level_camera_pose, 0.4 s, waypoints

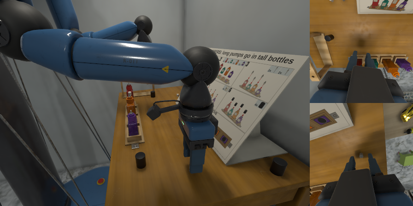R 77 276 277, 0 100 0, 8 0 -100, 41. L -33 173 665, 5 100 0, -1 0 -100, 27. Base. Camera 315, -2 40 92, 100 5 0
R519569319500600500508500400041 L492543416505600500499500400027 B500500500

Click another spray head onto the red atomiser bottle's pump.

L512553434511599501504500400027
